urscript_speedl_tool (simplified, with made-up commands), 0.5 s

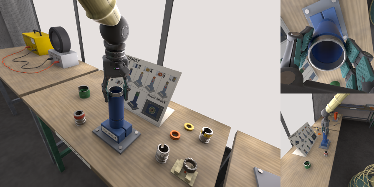R -71 301 460, 0 100 0, -97 0 -26, 60. Camera 520, 4 53 85, 100 -7 0

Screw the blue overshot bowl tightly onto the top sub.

speedl(in_tool([0.000, 0.000, 0.001, -0.01, 0.00, 2.07]), a=5)
rq_move(148)
